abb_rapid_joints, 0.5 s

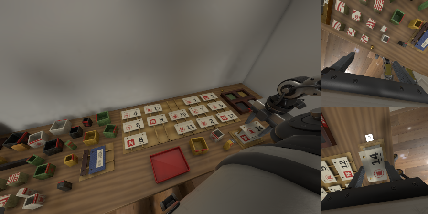R joints 42 126 -87 117 -80 45 -89, 144 -538 74, 0 0 -100, -98 22 0, 57. L joints 89 85 -89 134 90 -90 49, 300 312 154, 0 0 -100, 0 -100 0, 110. Torso joints 411. Base. Head -31 45. Camera 110 -42 486, 60 -36 -71, -52 -86 0
T_ROB_R: MoveAbsJ [41.8,125.8,-87.0,117.3,-79.7,44.9,-89.2], vmax, fine, tool0;
T_ROB_R: g_MoveTo 57.4;
T_ROB_L: MoveAbsJ [89.0,85.0,-89.4,134.1,89.6,-89.7,49.2], vmax, fine, tool0;
T_ROB_L: g_MoveTo 110.0;
Set_torso [410.8];
Set_base [0.0,0.0,0.0];
Set_head [-31.1,45.1];

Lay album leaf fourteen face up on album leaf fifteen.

T_ROB_R: MoveAbsJ [40.4,121.3,-90.4,115.3,-83.2,40.2,-86.6], vmax, fine, tool0;
T_ROB_R: g_MoveTo 54.3;
T_ROB_L: MoveAbsJ [89.0,85.0,-89.4,134.1,89.6,-89.7,49.1], vmax, fine, tool0;
